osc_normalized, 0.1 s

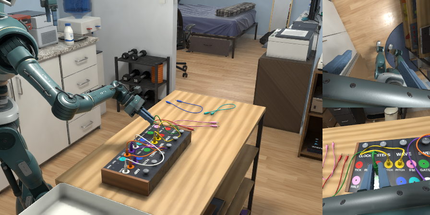R 537 -438 934, 57 -55 -62, -70 -71 -1, 11. L 331 251 1273, 0 0 -100, 0 -100 0, 110. Base. Camera -164 -1663 1621, 48 78 -41, 85 -52 1

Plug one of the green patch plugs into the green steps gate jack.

[0.003, 0.003, -0.005, 0.000, 0.000, 0.000, 0.99, 0.000, 0.000, 0.000, 0.000, 0.000, 0.000, -1.00, 0.000, 0.000, 0.000]
